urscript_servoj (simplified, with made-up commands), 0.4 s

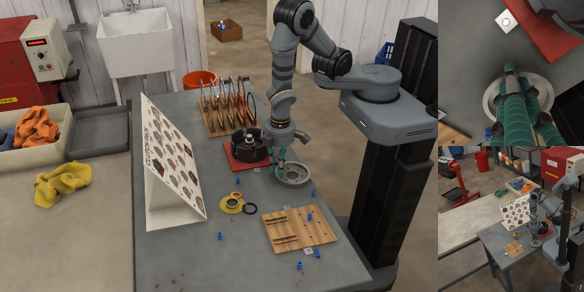R joints 23 -50 38 142 19 0 5, 417 48 907, 0 0 -100, 5 -100 0, 17. Torso joints 855. Base. Camera 771 960 1753, -13 -79 -60, -98 21 -6
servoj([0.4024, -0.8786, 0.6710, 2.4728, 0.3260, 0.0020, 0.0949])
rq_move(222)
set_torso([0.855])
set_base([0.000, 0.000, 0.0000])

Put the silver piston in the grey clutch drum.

servoj([0.1678, -0.5035, 0.5323, 2.5787, 0.0752, 0.0422, 0.1849])
rq_move(237)
